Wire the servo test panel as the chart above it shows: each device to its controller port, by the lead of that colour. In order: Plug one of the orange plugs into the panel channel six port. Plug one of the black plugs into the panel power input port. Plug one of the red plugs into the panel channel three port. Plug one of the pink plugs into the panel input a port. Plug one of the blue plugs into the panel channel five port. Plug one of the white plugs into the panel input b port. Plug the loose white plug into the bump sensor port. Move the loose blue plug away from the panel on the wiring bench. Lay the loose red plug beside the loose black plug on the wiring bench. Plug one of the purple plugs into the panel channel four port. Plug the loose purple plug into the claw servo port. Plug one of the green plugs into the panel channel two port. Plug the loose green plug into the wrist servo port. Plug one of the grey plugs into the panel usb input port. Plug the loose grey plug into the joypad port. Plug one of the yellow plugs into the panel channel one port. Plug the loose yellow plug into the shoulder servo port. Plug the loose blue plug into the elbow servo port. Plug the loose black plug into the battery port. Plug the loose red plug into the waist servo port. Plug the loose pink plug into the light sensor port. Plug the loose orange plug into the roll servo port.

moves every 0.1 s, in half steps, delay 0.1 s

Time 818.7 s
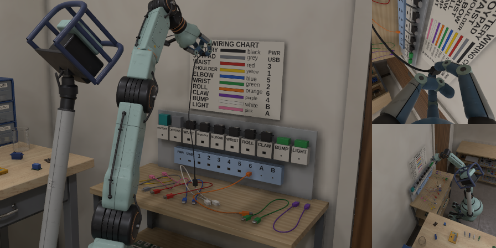C513 R517532662558562552547422541021t500529602i513502642m487503642e465558574

hold
hold
hold
hold
hold
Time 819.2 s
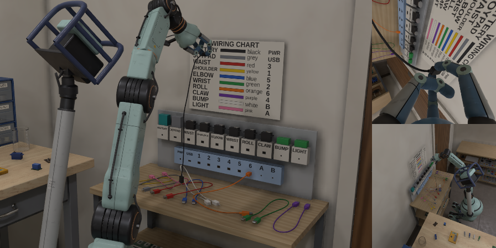C513 R517532662558562552547422541021t500529602i513502642m487503642e465558574

hold
hold
hold
hold
hold
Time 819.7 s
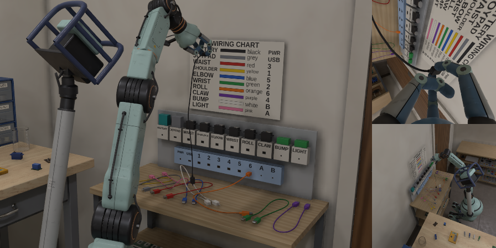C513 R517532662558562552547422541021t500529602i513502642m487503642e465558574

hold
hold
hold
hold
hold
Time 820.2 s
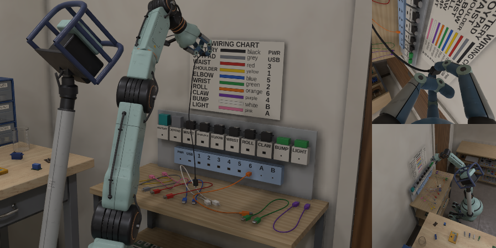C513 R517532662558562552547422541021t500529602i513502642m487503642e465558574

hold
hold
hold
hold
hold
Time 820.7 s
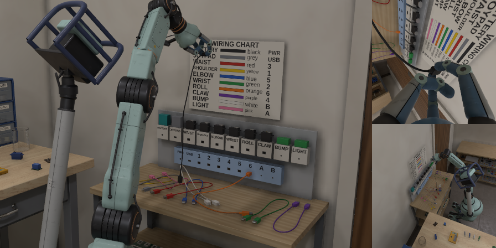C513 R517532662558562552547422541021t500529602i513502642m487503642e465558574

hold
hold
hold
hold
hold
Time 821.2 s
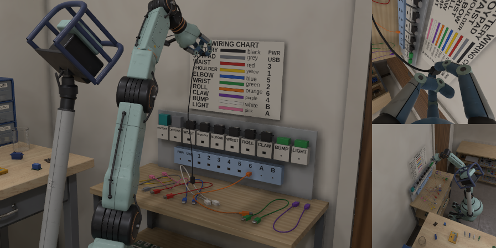C513 R517532662558562552547422541021t500529602i513502642m487503642e465558574

hold
hold
hold
hold
hold
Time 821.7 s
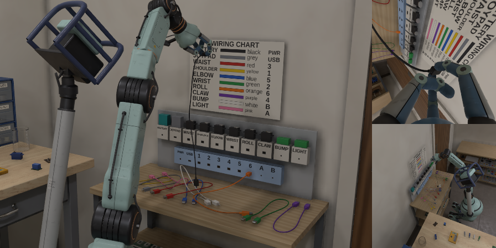C513 R517532662558562552547422541021t500529602i513502642m487503642e465558574

hold
hold
hold
hold
hold
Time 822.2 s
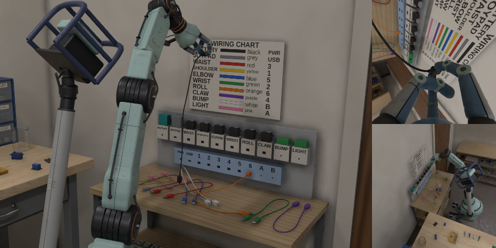C513 R517532662558562552547422541021t500529602i513502642m487503642e465558574

hold
hold
hold
hold
hold
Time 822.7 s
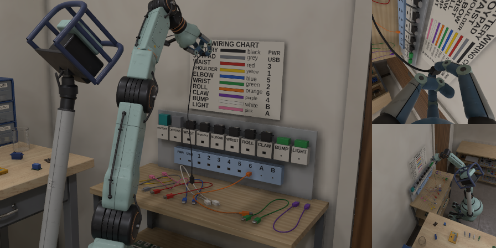C513 R517532662558562552547422541021t500529602i513502642m487503642e465558574

R478500513500486500500
R457500526500472500500
R448500529500464500500
R450500531500464500500
R450498531500464500500
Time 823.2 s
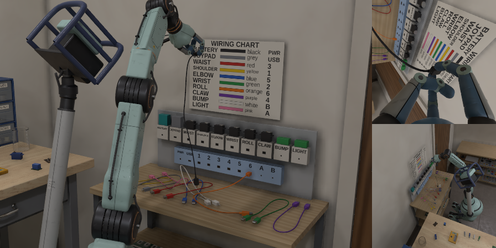C513 R507532669545562564535422551021t500529602i513502642m487503642e465557571

R447498531500462500500
R438500539502454501500
R426500549502446501500
R416500557502438501500
R408502564500434500500
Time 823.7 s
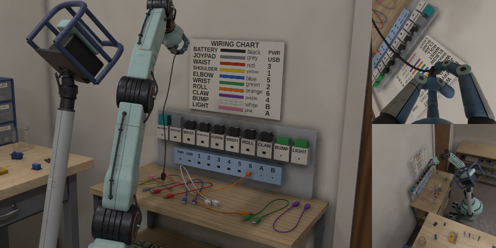C513 R487532680512562577509422561021t500529602i513502642m487503642e465558576

R419506554500456500500
R437512543500482503500
R443514533
R446520532
R444524534
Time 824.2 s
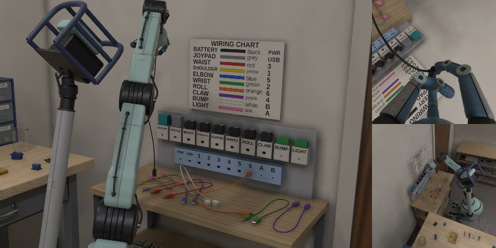C513 R469535691496562578497422562021t500529602i513502642m487503642e464562587

R450522531
R467518519500500500500
R485516505498500499500
R493518496497500500500
R491526495496498502500
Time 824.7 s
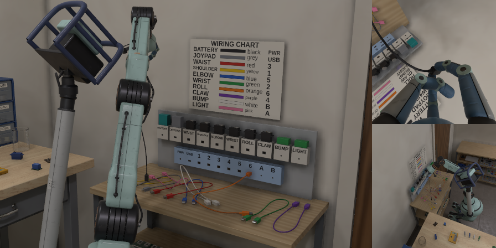C513 R460541696497563577497423563021t500529602i513502642m487503642e461561584

R490534496494498500500
R490536494493500499500
R488538492493500499500
R488540490493500499500
R486546480490500499500
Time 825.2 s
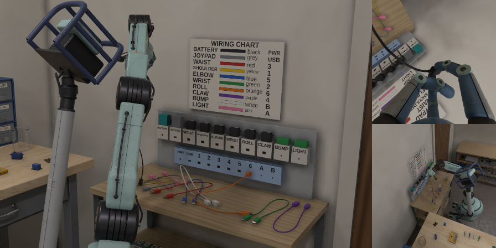C513 R457552694497568573496426568021t500529602i513502642m487503642e463558577

R484554470487500500500
R483562462484500500500
R481566457483500501500
R480566456482500500500
R483566456482500500500
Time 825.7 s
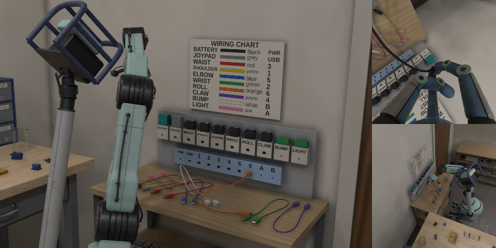C513 R452569684497577564496436577021t500529602i513502642m487503642e465556565

R496570459486504501500
R511576462489508501500
R532582466493514499500
R548584472497518500500
R558586476500522500500
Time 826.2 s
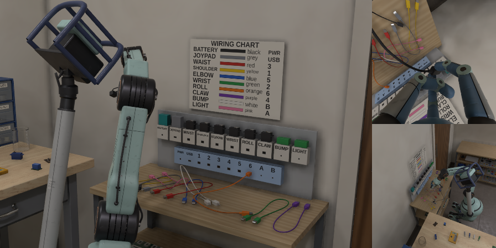C513 R457591674503582557504443582021t500529602i513502642m487503642e467555554

R562586477500522500500
R561588484500522500500
R555582497500522500500
R551580520500522497500
R550578543500522497500
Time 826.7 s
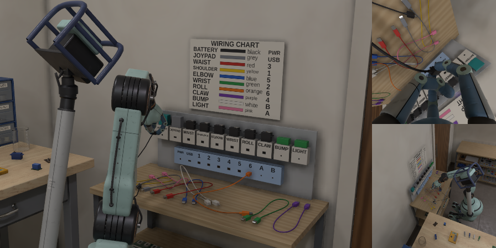C513 R473614673514582556521442579021t500529602i513502642m487503642e464554552

R545576558501522498500
R544574565501522498500
R543572566501522498500
R543570566501520498500
R542570565503520497500
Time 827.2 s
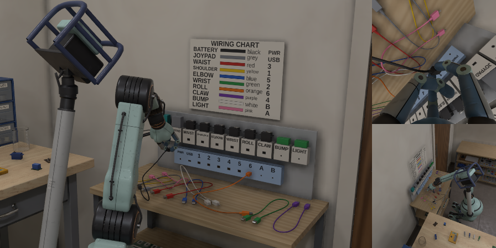C513 R486635690526582552536442573021t500529602i513502642m487503642e465558575

R540566564503518497500
R535552557503512500500
R530538547503508500500
R519522533
R511512520
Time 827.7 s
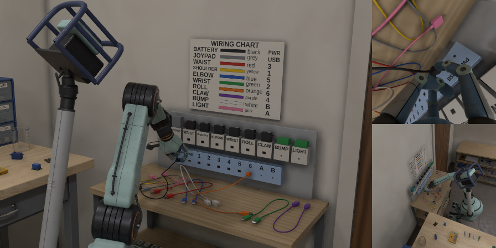C513 R495648703531581550543441568021t500529602i513502642m487503642e467565592

R505504510
R502500504
hold
hold
hold
R495502509501500498500
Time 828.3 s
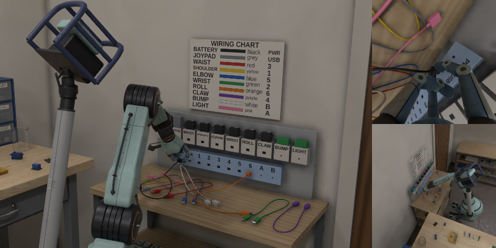C513 R495648705532580550543441568021t500529602i513502642m487503642e467566593

R490506518503500497500
R488508524503500497500
R485508527504500498500
R482508527505500497500
R485508527
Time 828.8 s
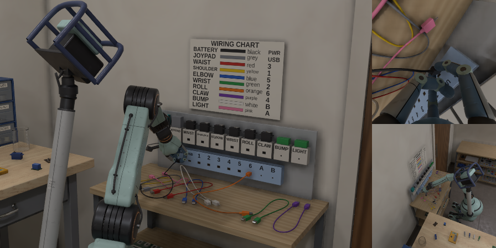C513 R492650710533578553542438566021t500529602i513502642m487503642e466568598

R495506522
R501502517503500500500
R507500514
R510500513
R510500513
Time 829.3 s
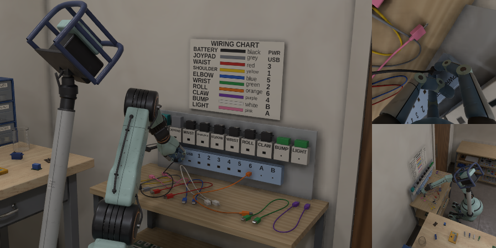C513 R492651715534577554541436565021t500529602i513502641m486502642e466571601

R508500512
hold
R505502507
hold
hold
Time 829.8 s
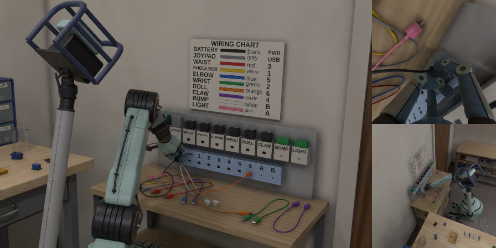C513 R492650717534577554541436565021t500529602i513499640m487499641e466571602

R506502508
R508504512501500498500
R510504513503500497500
R510504513
R510504513501500498500
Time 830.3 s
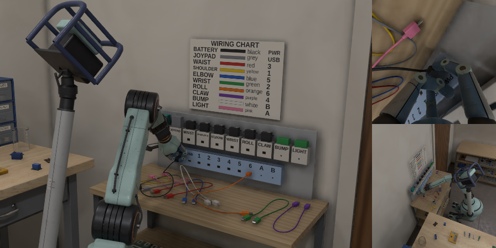C513 R493650718535576555540435564021t500529602i513497639m487496640e466572603

R511504515504500498500
hold
R505502504
R505504504501500498500
hold
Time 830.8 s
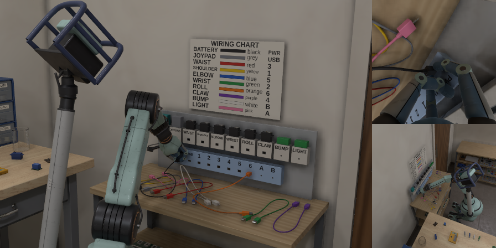C513 R494651719535575556540434563021t500529602i513499640m487497640e467572604

hold
R503502503499500502500
R502500501496500502500
R500498500495500503500
R501498498
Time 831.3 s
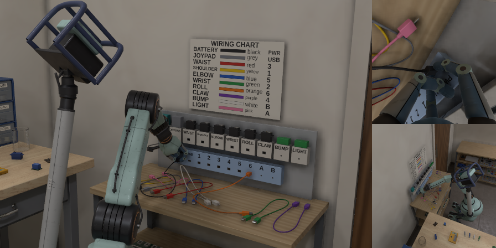C513 R493651719535576555540435564021t500529602i513500640m487497640e467572604

R501500498499500502500
hold
hold
Rt500499498i501503498m499503498
Rt500499499i507505499m493506499
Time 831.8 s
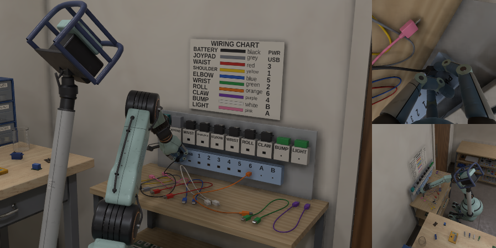C513 R493651719534577554541436565021t500528602i513501641m487499641e467572604

Ri507506499m493507499
Ri507506498m494507498
Rt500501501i506507498m491506500
Ri507508499m489506501
Ri510510502m486507503
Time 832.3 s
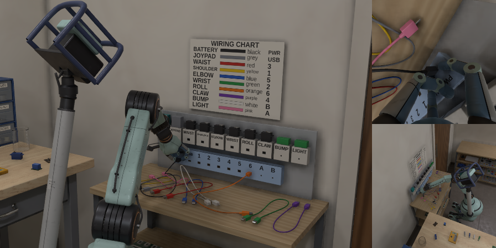C513 R493651719534577554541436565034t500528602i521507637m477505638e467572604

Rt500500501i513511505m485508504
Ri510508505m490507504
Ri506505505m498504505
Ri501503504m508502503
hold
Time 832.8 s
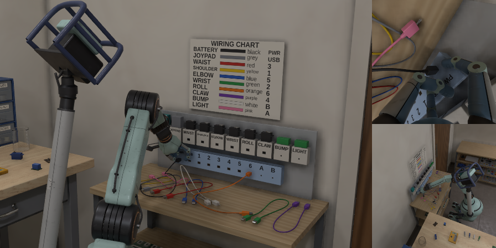C513 R493650718534577554541436565044t500528603i527509639m468507642e467572603

R502502504
R495502493
R490502481499500502500
R487500473495500509500i497498500m501498497
R485500471493498515500i495498502m503499500
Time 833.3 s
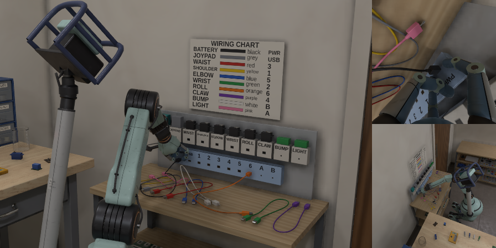C513 R491650714532578553543438566040t500528603i526512642m476509643e466570601

R491502479494498516500i494498503m503501502
Ri495500503m504502503
Ri497501503m503502503
Rm502501502
R498500496498500506500
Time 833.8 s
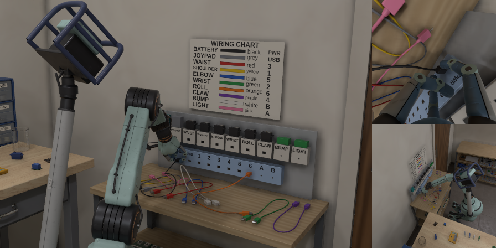C513 R490651712526582551546443568034t500528603i520511646m479511646e467569599

R496502489495498515500m501501501
R495500490497498513500
hold
R498500499
hold
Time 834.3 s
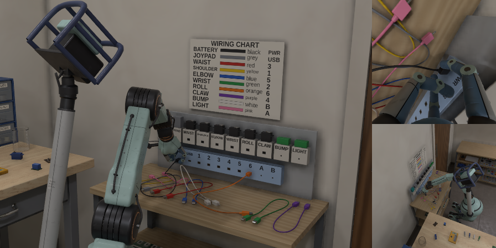C513 R489651710520585550549448569034t500528603i520511646m480512647e468569598

hold
hold
Ri491496501m509495500
hold
Ri491495500m509495500
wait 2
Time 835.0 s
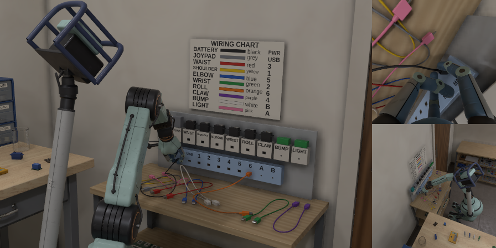C513 R489651710520585550549448570021t500528603i512507647m488507647e468569598

hold
hold
hold
Rt500500498
hold
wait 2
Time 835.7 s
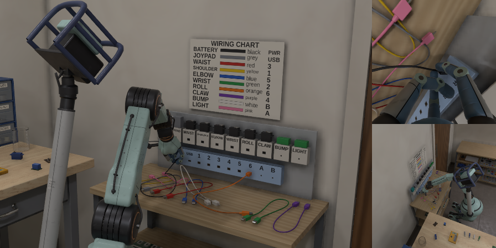C513 R489651710520585550549448570019t500528601i510506647m490506647e468569598

hold
Rt500500501
hold
R501500498
Rt500500501
hold
Rt500500499
Rt500499498
R500500503
R503498505t500500499
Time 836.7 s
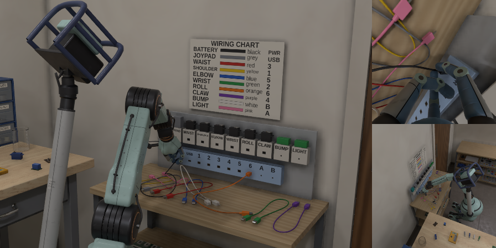C513 R489651710520585550549448570018t500528601i511506647m490506647e468569598

R503498508
R501496508t500500501
R501496508i499501500
R504496511t500500502i499503500
R507496514500500500500i499505501m501504500
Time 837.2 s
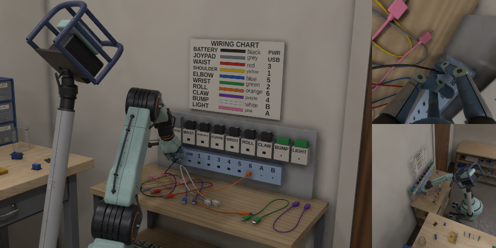C513 R490650712520585549549448570017t500528601i510502646m489502646e468570599

R510496516i499509502m502508500
R511496518t500500499i499514503m502513501
R511496518t500500498i500517504m501517502
R511498515
R511496515i500507501m501507502
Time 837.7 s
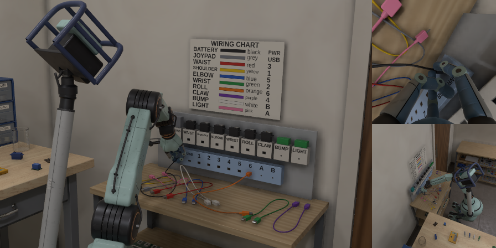C513 R490650713519585548550449570017t500528601i510501646m489501645e468571601

Ri501512502m502511503
R511500515t500500501i501518503m503516504
R505502507i504520505m501517505
R497502497t500500502i507521506m498519506
R492500491i508522505m495521505
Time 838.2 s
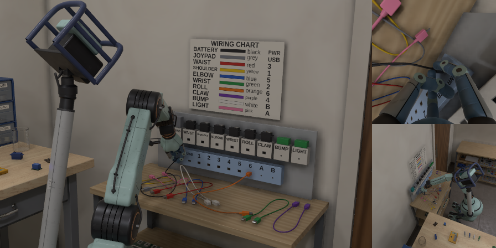C513 R490650713519585548550449570017t500528602i511503646m491502646e468570601

R489496485
R492494488t500500498i495495497m500500498
R497496492i492486496m501494496
Ri493487497
R500500500m501496499
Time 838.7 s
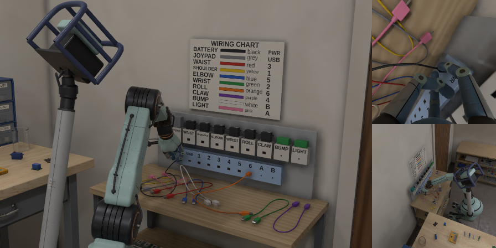C513 R489649710520585549549448570019t500528600i511506647m490505645e468568598

Rm500500501
Rt500500501i508505499m490507501
Rm491506500
Rt500500502i509505499m491506500
Ri508505501m493504501
Rm495503501
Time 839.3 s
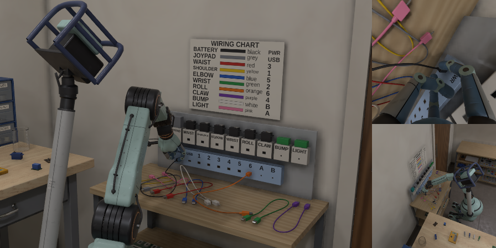C513 R489649710520585549549448570033t500528602i519511646m480511646e468568598

Rt500500499
Rt500500498i502501500
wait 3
Rt500500501
hold
Rt500500502
R498496496
R495486488
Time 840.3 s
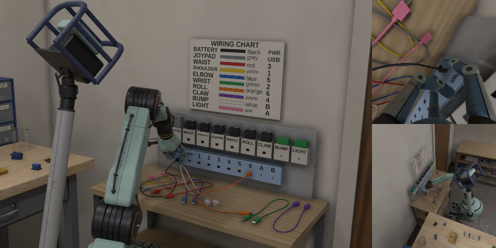C513 R489649710520585549549448570038t500528602i523513646m477513647e467568597

R488476477499498502500
R485466466497492500500
R486468461494480500500
R492480464492466503500
R498490469489456504500
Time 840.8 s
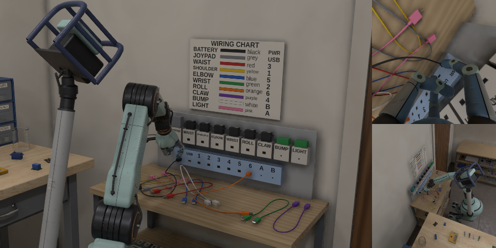C513 R485642702514586549541450576038t500528603i523513646m477513647e467563588

R499496473487452502500
R498496475487448502500
R500498476487448502500
R500498476487448500500
R500500476487448497500
